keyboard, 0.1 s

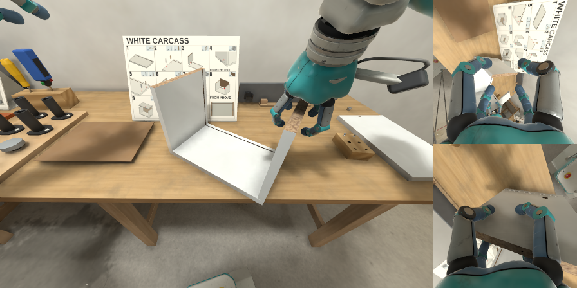R 161 152 250, 16 93 34, -96 23 -18, 50, tips 0 -32 123, 32 0 123, 0 32 123, -32 0 123. L -263 -20 290, 23 78 59, -60 -36 71, 61, tips 0 37 123, 37 0 123, 0 -37 124, -37 0 123. Base. Head -15 42. Camera 323, 0 67 74, 100 0 0

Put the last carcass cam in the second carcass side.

R> d7 r9 w12
